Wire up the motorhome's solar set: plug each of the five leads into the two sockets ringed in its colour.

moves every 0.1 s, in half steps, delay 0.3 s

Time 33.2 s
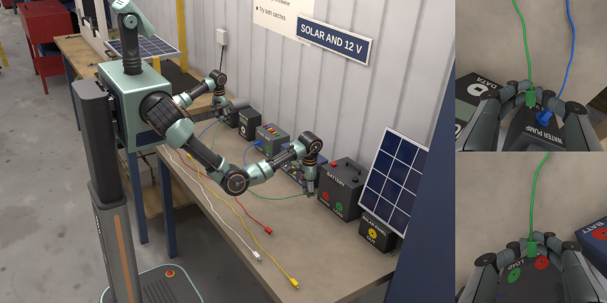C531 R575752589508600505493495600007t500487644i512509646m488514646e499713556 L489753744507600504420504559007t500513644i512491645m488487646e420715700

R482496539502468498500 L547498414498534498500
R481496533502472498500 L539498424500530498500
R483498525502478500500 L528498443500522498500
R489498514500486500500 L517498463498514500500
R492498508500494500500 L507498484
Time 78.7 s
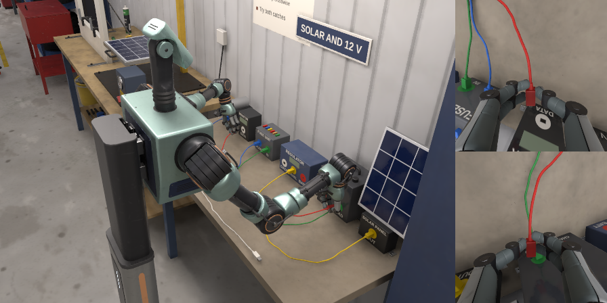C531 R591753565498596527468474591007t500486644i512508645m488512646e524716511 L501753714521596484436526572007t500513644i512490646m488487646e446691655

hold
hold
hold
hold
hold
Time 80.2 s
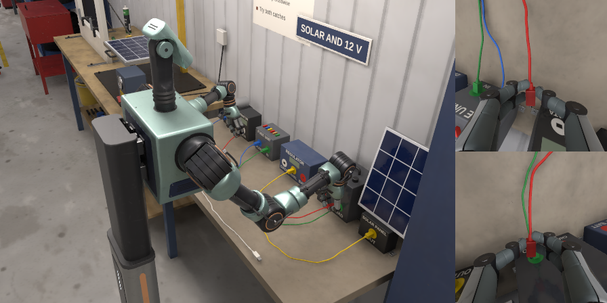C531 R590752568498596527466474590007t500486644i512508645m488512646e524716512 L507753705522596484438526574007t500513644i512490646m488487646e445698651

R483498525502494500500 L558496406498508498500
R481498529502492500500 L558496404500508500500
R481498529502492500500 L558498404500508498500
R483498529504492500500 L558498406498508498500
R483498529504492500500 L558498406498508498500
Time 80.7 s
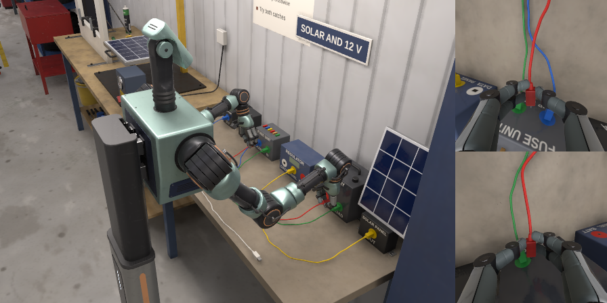C531 R587752574496596529461472588007t500486644i512508645m488512646e523715516 L523752680522596482444528578007t500513644i512490646m488487646e450709640

R485502529502492500500 L560496403500508498500
R487506525502494500500 L558498406500506498500
R491510518502496500500 L558498406500506498500
R495514514502496500500 L560496403500508498500
R500516510 L558496404500508498500
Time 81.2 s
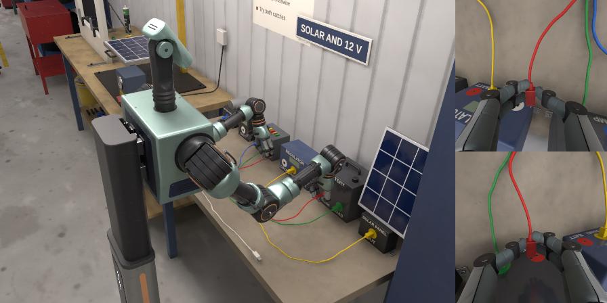C531 R582753583494595530454470584007t500486644i512508645m488512646e521713522 L539753654522596480450529582007t500513644i512490646m488487646e461715624

R502518504 L556500408500508498500
R502516502 L555512418500506500500
R502512500 L549522436500506500500
R502508502 L533532467
R500506502 L516534491
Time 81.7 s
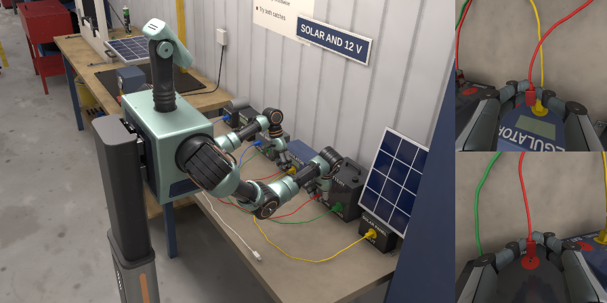C531 R582757587493595531452469582007t500486644i512508645m488512646e521712523 L555753628521595478456529585007t500513644i512490646m488487646e473715605

L504522502
hold
hold
hold
R498498498
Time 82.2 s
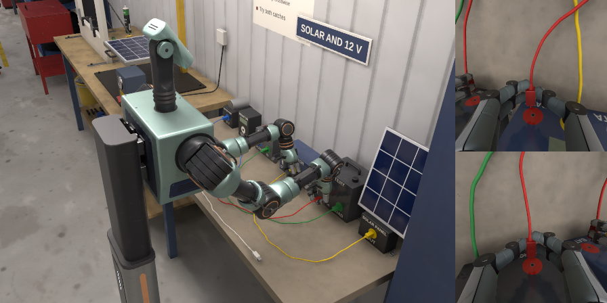C531 R583760587493595531452469582007t500486644i512508645m488512646e521712523 L564761620520595478458529586007t500513644i512490646m488487646e479711601

hold
L498498500
L498498502
hold
hold
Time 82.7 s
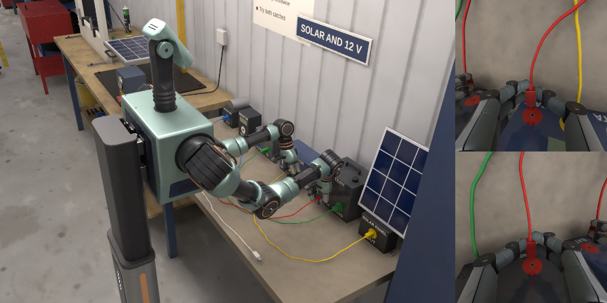C531 R583760587493595531452469582007t500486644i512508645m488512646e521712523 L564761620521595478458529586007t500513644i512490646m488487646e478712601

hold
R504498502500498500500 L504498502
R510498506 L510496506
R512498508 L512496508498500498500
R510498508 L510496508
R508496508500500500500 L508496508
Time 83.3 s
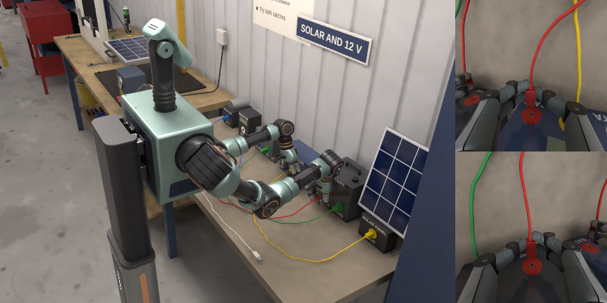C531 R583760588493595531452469582007t500486644i512508645m488512646e522711523 L564761620521595478458529586007t500513644i512490646m488487646e479711602

R508496506 L508498506
R508496506 L508496506
R508498504 L508496504
R508496504
L506498504
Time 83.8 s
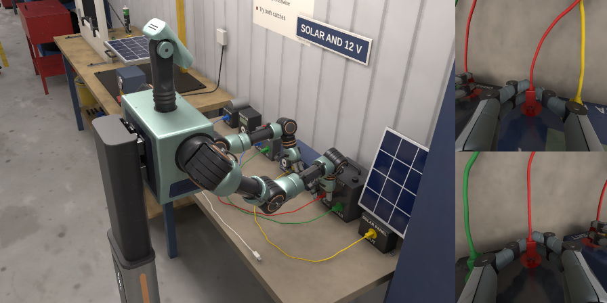C531 R586760590492595531451470582007t500486644i512508645m488512646e526707525 L568760623521595477458531586007t500513644i512490646m488487646e482707605

L506498504
hold
hold
R510498504 L510496506
R514498507 L516496509
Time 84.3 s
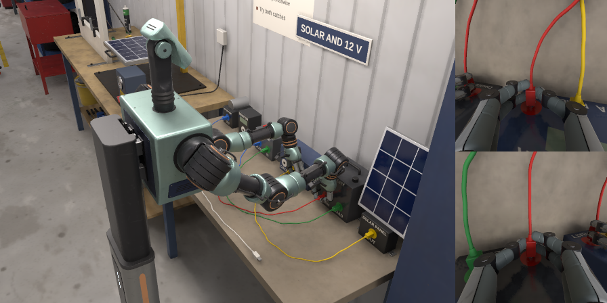C531 R587760590492595531451469582007t500486644i512508645m488512646e528705525 L568760623521595476458530586007t500513644i512490646m488487646e483706606

R518496509 L520496511
R522496511 L522496511
R525498513 L525496513
R520500511 L527494513
L521496513
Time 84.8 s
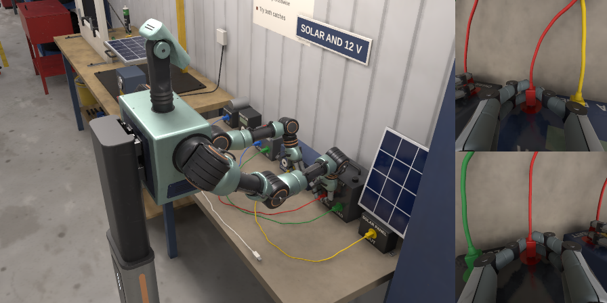C531 R588760591492595530451470582007t500486644i512508645m488512646e529703526 L569761623520595476458530586007t500513644i512490646m488487646e484703607

hold
hold
R523498513 L525494515
R527498515 L527494517
R529498517 L529496519
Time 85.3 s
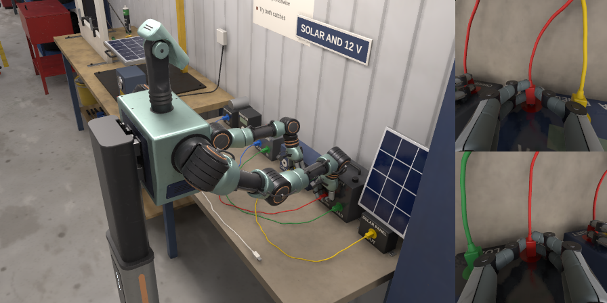C531 R589760591491595530451470582007t500486644i512508645m488512646e531700527 L570761623520595476458531586007t500513644i512490646m488487646e486701608

R531498517502500496500 L529498517
hold
hold
hold
R520498511 L518498511
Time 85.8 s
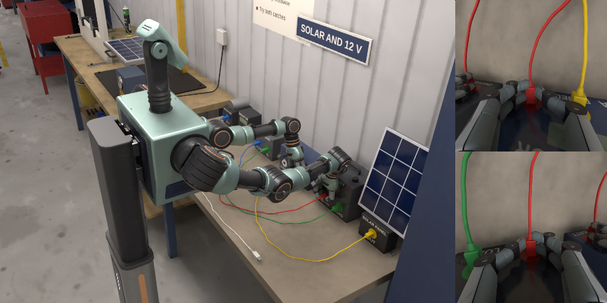C531 R589760591490595529451470582007t500485644i512508645m488512646e533698527 L570760624519595476458530586007t500513644i512490645m488487646e487698609

R512498506 L510498506
R504498502 L502500502
R496498498 L496498498
R494498496 L494498496502498498500
R492498494 L492498494
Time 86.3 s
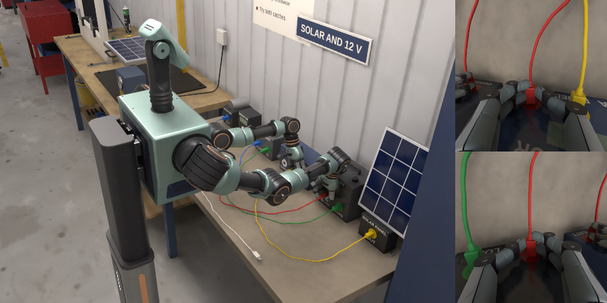C531 R589760591491595530451470582007t500486644i512508645m488512646e531701527 L570760624520595476458531586007t500513644i512491645m488487646e486701608

hold
hold
hold
R494498496t500520490i500485493m500483492 L494498496t500480489i500515493m500518492
R496498498t500510496i500496498m500493497 L496498496t500491495i500504497m500508496
